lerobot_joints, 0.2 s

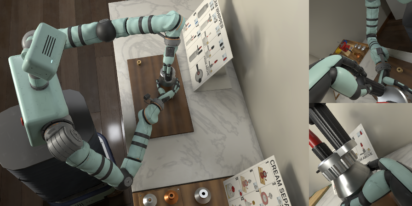R joints 35 34 -33 108 12 -28 130, 578 -37 133, 31 95 -9, 95 -31 -1, 75, tips 15 -3 105, 17 86 105, 4 84 106. L joints 109 12 -40 27 147 -126 -30, 566 -69 279, -1 -3 -100, 49 87 -4, 19, tips 15 -24 104, 20 -53 104, 5 -58 105. Torso joints 183. Base. Camera 235 -810 1469, 16 45 -88, 92 -38 -3
{"right_j1.pos": 35.3, "right_j2.pos": 33.5, "right_j3.pos": -32.7, "right_j4.pos": 108.1, "right_j5.pos": 11.9, "right_j6.pos": -28.3, "right_j7.pos": 130.1, "right_grip.pos": 93, "right_thumb_x.pos": 14.9, "right_thumb_y.pos": -2.9, "right_thumb_z.pos": 104.8, "right_index_x.pos": 17.4, "right_index_y.pos": 85.9, "right_index_z.pos": 104.9, "right_middle_x.pos": 3.7, "right_middle_y.pos": 84.1, "right_middle_z.pos": 106.0, "left_j1.pos": 109.3, "left_j2.pos": 11.5, "left_j3.pos": -39.8, "left_j4.pos": 26.7, "left_j5.pos": 146.5, "left_j6.pos": -126.1, "left_j7.pos": -29.9, "left_grip.pos": 23, "left_thumb_x.pos": 14.8, "left_thumb_y.pos": -24.0, "left_thumb_z.pos": 103.8, "left_index_x.pos": 19.9, "left_index_y.pos": -52.7, "left_index_z.pos": 104.3, "left_middle_x.pos": 5.2, "left_middle_y.pos": -58.3, "left_middle_z.pos": 105.4, "t1.pos": 183.0, "forward.pos": 0.0, "left.pos": 0.0, "turn_left.pos": 0.0}

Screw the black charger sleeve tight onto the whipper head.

{"right_j1.pos": 35.2, "right_j2.pos": 33.2, "right_j3.pos": -32.8, "right_j4.pos": 108.2, "right_j5.pos": 11.6, "right_j6.pos": -28.4, "right_j7.pos": 130.0, "right_grip.pos": 95, "right_thumb_x.pos": 14.9, "right_thumb_y.pos": -3.6, "right_thumb_z.pos": 104.8, "right_index_x.pos": 17.4, "right_index_y.pos": 86.9, "right_index_z.pos": 104.9, "right_middle_x.pos": 3.7, "right_middle_y.pos": 84.6, "right_middle_z.pos": 106.0, "left_j1.pos": 109.5, "left_j2.pos": 11.4, "left_j3.pos": -39.9, "left_j4.pos": 26.3, "left_j5.pos": 146.6, "left_j6.pos": -126.4, "left_j7.pos": -30.0, "left_grip.pos": 25, "left_thumb_x.pos": 14.2, "left_thumb_y.pos": -23.4, "left_thumb_z.pos": 103.7, "left_index_x.pos": 19.6, "left_index_y.pos": -53.4, "left_index_z.pos": 104.2, "left_middle_x.pos": 5.2, "left_middle_y.pos": -59.1, "left_middle_z.pos": 105.3, "t1.pos": 183.0, "forward.pos": 0.0, "left.pos": 0.1, "turn_left.pos": 0.0}
